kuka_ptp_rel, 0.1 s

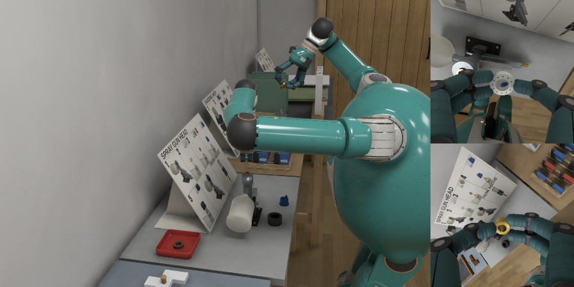R joints 110 77 -43 135 105 -96 -137, 342 -146 383, 54 16 -82, -55 -67 -49, 12, tips 0 -16 130, 12 13 131, -12 13 130. L joints 98 50 -67 108 -82 95 6, 415 78 186, 1 0 -100, 28 -96 1, 25, tips 0 23 129, 12 -19 131, -12 -19 131. Torso joints 476. Base. Camera 51 1270 739, 34 -86 -37, -94 -35 -5

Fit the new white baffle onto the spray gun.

R: PTP_REL {A1 -0.07, A2 0.10, A3 0.03, A4 0.01, A5 0.01, A6 0.04, A7 -0.08}
R: GRIP(0.0)
L: PTP_REL {A1 -0.82, A2 2.74, A3 0.70, A4 2.13, A5 0.49, A6 0.10, A7 -1.10}
L: GRIP(9.9)
